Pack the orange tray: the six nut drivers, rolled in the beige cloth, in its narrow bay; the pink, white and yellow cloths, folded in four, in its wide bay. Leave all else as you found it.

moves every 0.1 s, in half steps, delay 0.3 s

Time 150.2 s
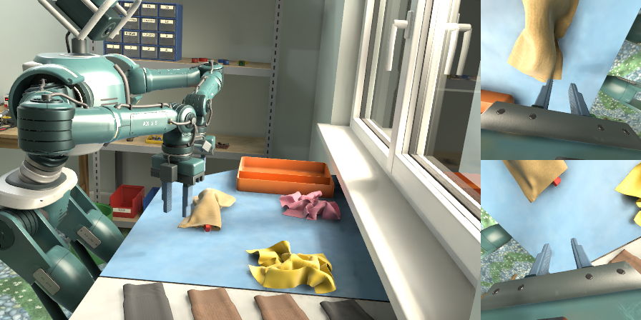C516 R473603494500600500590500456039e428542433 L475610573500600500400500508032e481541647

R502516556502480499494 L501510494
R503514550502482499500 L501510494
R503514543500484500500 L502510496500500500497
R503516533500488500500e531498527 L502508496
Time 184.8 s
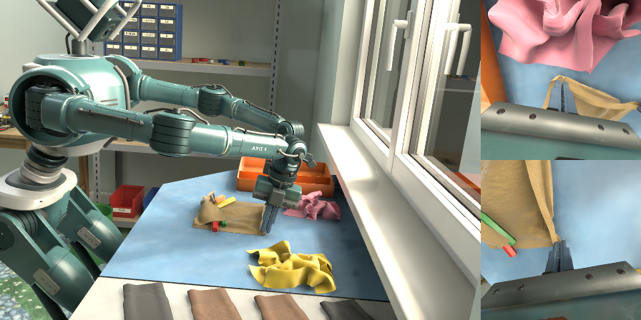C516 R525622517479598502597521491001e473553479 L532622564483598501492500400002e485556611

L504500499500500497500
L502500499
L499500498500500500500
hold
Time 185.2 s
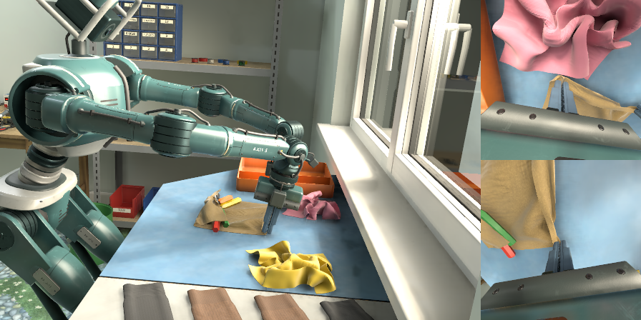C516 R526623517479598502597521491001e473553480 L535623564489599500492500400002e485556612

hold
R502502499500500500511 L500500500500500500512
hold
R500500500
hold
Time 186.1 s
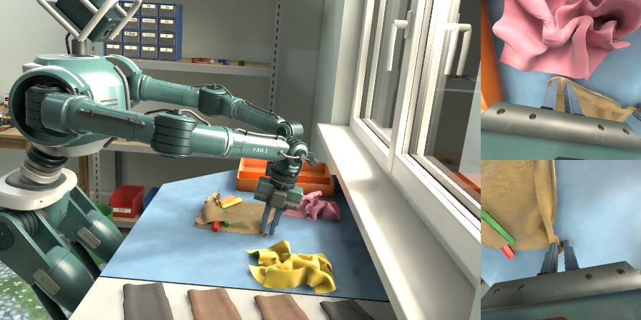C516 R526623517479598502597521491012e473554480 L535623564490599501492500400014e485556612

R518500501 L503480500
R517500499 L503482500
R514500499 L500482500
R512500499 L500484500500500500503
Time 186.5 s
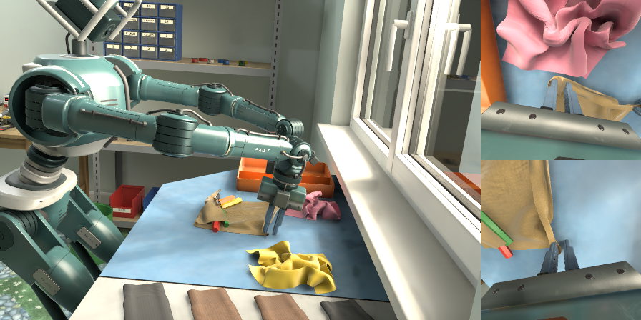C516 R528623517479598502597521491012e474554482 L536621564490599501492500400014e485555612

R506492498500500497500 L496484501500506500500
R500482500501500494504 L490486503500512500500
R496472501498500491500 L485488504499516498500e503484523
R494466502499500488503 L482488503497518500503
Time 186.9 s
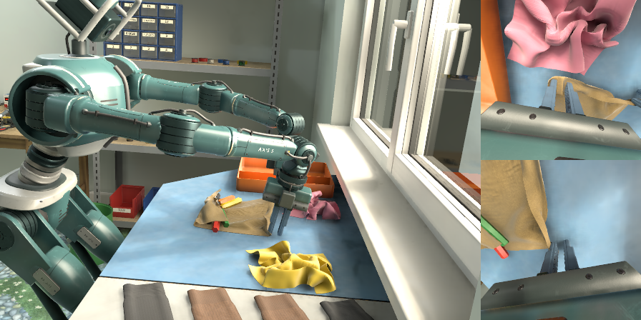C516 R532622517479598502597521491012e475555486 L536617564490599501492500400017e485553612

R494464499499500488500 L478488504497522500500
R493468498500500490500 L476488505499526498500
R490474503501500492500 L474488505498530497500
R482482503500500493504 L469488506496532498503
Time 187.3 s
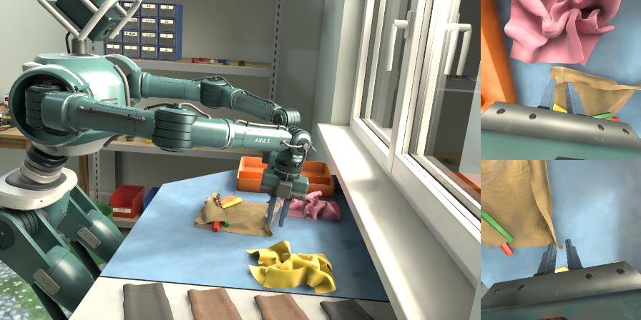C516 R531617517486599501599514491020e473551481 L533614565491600501481499402020e486550617

R478486504499500496500e491482479 L469488506497532500500
R475488504500500497500e487478477 L469488506499534498500
R472490503500500497500e487486477 L468490507499534498500e499490531
R471490505500500497503 L466492508497534500503e496486528
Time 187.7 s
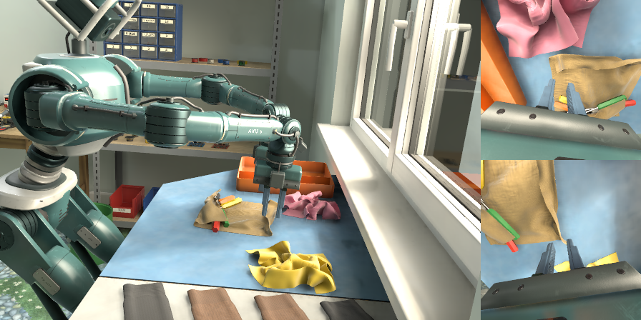C516 R528611517493600501599507491024e471547474 L527611566492600500460497409023e485549624

R471490505 L468492507496534498500e496492528
R471492505499500498500 L468494504498536497500e495500526
R470492507 L468492504499536498500e496498521
R468494507500498497503 L468492507499534498503e496494521
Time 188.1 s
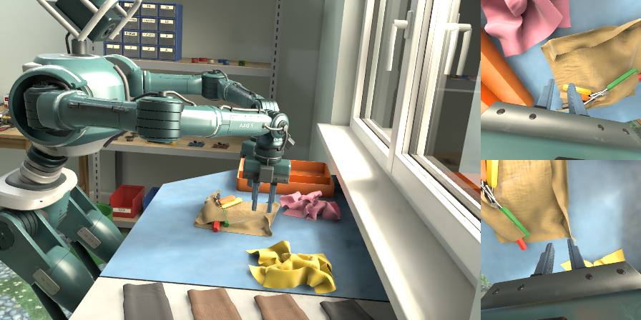C516 R523609518495600501600505491027e468544469 L520609567494600501437496422026e485546631

R469494506 L468494507499534498500e494490522
R469494506499500498500 L468496507499534498500e494494522
R466494505 L468494507499534498500
R466494505500500497503 L468492507499534498503
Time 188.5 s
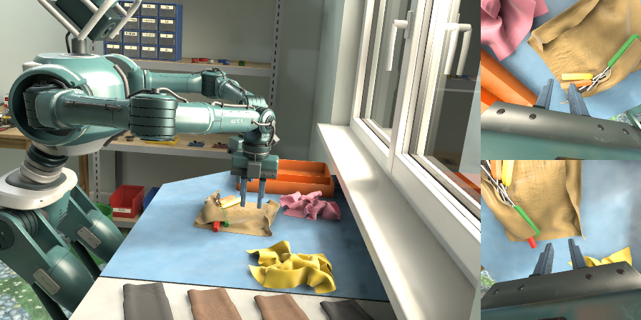C516 R515607520498600501600502492030e466542465 L511607569496600500417497445029e484546636

R466498505 L465496507500536497500
R468496507 L466496505500536497500
R468496507 L466496505499534498500
R466498505500498500500 L468496507499534498503
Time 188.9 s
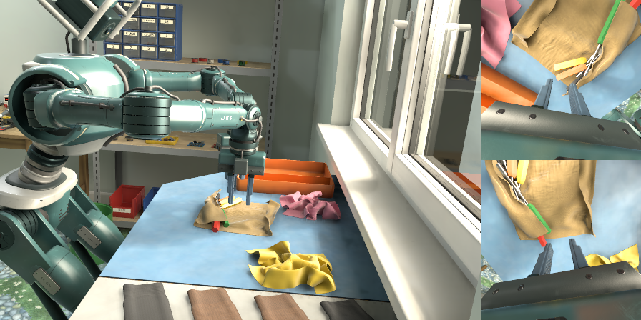C516 R508606521500600500600501492033e463541461 L504606571498600500405498469032e483545641

R465498507 L468496507500534497500
R468498507500500500503 L469496506502532499500
R481498505 L481498502500520500500
R496500501
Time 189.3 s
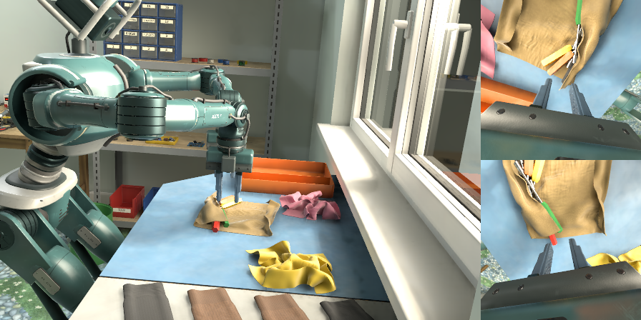C516 R500605523500600500600500493033e461540459 L497605572500600500400500495035e482545644

L500500500
hold
hold
hold
